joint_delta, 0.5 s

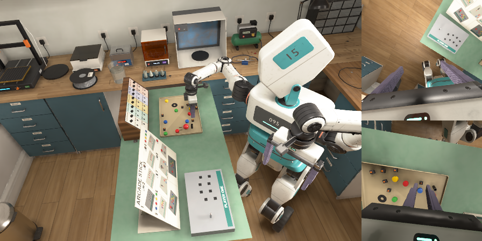R joints 103 129 -91 134 -89 102 -136, 171 -487 893, 0 1 -100, 63 78 1, 28. L joints 157 24 -127 77 -33 104 -140, 404 176 1223, 0 0 -100, 0 -100 0, 128. Torso joints 305. Base. Camera 924 288 1951, -45 -53 -72, -71 70 -7

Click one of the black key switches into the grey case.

R458508484502481447493500 L500499500498500501499500
